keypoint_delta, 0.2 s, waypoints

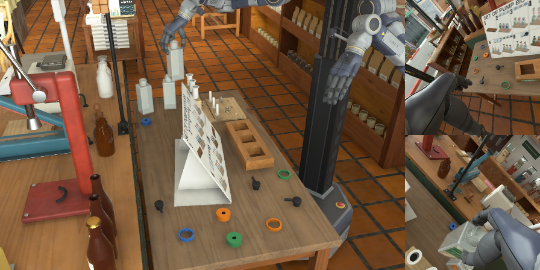R -129 543 1596, -1 100 0, -90 -1 -44, 53, tips 15 13 124, 24 82 126, 6 82 125, -10 43 56, -22 42 51. L 435 560 1174, 0 100 0, 68 0 73, 96, tips 15 12 123, 21 -106 124, 4 -106 125, -13 -107 122, -28 -104 102. Base. Camera 861, -1 52 85, 100 2 0

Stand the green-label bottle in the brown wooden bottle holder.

R535487459487499493512500510t500513498i499494499m500493498r500501500l500500500 L500500500 B500500500
